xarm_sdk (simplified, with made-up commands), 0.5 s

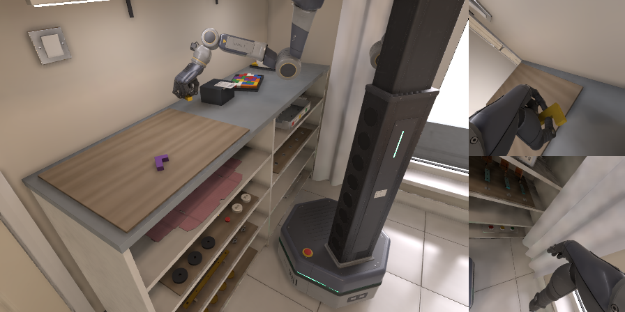R 220 -331 625, -1 0 -100, 100 1 -1, 96, tips 15 -12 123, 21 106 124, 4 106 125, -13 107 122, -28 104 102. L 254 621 942, 0 2 -100, 32 -95 -1, 7, tips 18 -31 107, 18 -61 108, 7 -45 62, -10 -43 56, -22 -42 51. Base. Camera -752 648 1327, 81 -17 -56, -23 -97 -4
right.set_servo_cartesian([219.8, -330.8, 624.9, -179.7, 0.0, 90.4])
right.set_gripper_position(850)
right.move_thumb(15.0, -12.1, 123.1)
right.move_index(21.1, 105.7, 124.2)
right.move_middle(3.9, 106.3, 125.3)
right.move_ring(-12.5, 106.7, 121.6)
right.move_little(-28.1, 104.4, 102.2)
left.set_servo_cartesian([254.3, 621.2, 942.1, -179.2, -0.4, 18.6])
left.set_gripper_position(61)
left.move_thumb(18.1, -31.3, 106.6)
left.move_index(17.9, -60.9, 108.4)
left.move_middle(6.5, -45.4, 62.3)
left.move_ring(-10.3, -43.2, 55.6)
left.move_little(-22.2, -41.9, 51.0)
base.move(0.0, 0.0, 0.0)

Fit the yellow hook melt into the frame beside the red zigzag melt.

right.set_servo_cartesian([219.7, -330.9, 624.8, -179.7, 0.0, 90.4])
right.move_thumb(14.9, -12.0, 123.1)
left.set_servo_cartesian([357.5, 557.5, 975.0, -179.2, -0.4, 7.5])
left.set_gripper_position(0)
left.move_thumb(18.1, -37.7, 103.0)
left.move_index(19.1, -51.7, 103.8)
left.move_middle(6.6, -45.4, 62.2)
left.move_ring(-10.4, -43.5, 55.4)
left.move_little(-21.4, -41.1, 50.8)
